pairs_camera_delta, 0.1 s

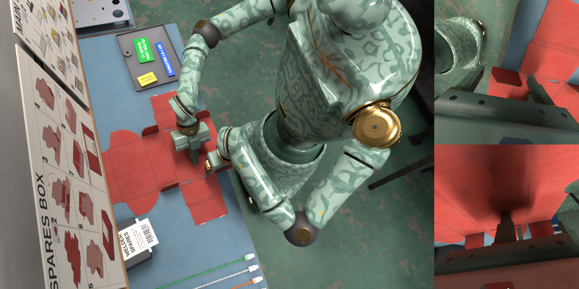R -72 49 1035, 9 77 63, 92 -31 24, 0. L 18 72 1026, -11 38 92, -92 31 -24, 92. Base. Camera 993, 11 -38 -92

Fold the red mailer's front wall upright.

R: position x=-1 y=+6 z=+14 rotation rx=+0.9 ry=+0.1 rz=+0.0 | L: position x=-10 y=+9 z=-4 rotation rx=+0.0 ry=+0.1 rz=-0.2 grip=-2 | base forward=+0 left=+0 turn_left=+0.0
